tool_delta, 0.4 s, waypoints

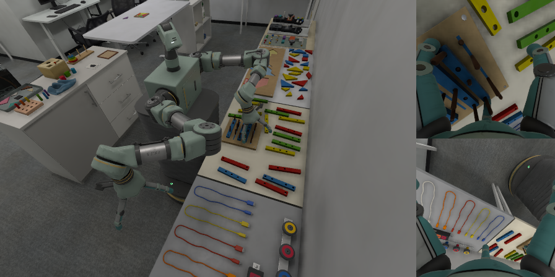R -275 641 292, 0 100 0, 36 0 93, 142, tips 0 -108 127, 96 55 129, -96 55 129. L 215 798 737, 31 94 -12, 88 -33 -33, 142, tips 0 84 145, 81 -40 142, -81 -41 141. Base. Camera 838, -4 75 66, 100 5 0

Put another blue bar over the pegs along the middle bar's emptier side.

R500500500t500499499i500500500m500500500 L500504499500500500500t500517490i508489492m492490492 B500500500
